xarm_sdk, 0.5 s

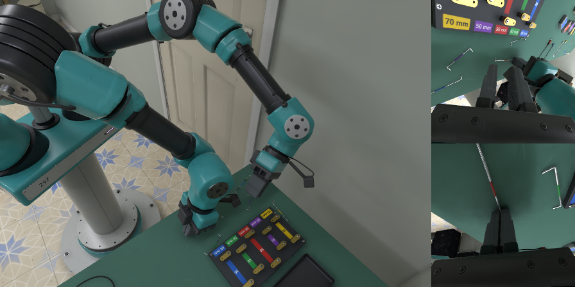R 626 -75 17, -15 -28 -95, 88 -48 0, 1. L 734 66 94, -18 -67 -72, -15 -71 69, 19. Camera 827 -322 657, -33 62 -71, 87 49 1
right.set_servo_cartesian([626.0, -74.8, 17.4, -180.0, 18.6, 61.6])
right.set_gripper_position(6)
left.set_servo_cartesian([733.6, 66.3, 93.5, 136.2, 1.9, -13.5])
left.set_gripper_position(171)

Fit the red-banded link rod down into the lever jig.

right.set_servo_cartesian([626.2, -74.3, 43.7, -180.2, 18.8, 60.0])
right.set_gripper_position(4)
left.set_servo_cartesian([733.7, 66.3, 93.4, 136.2, 1.9, -13.5])
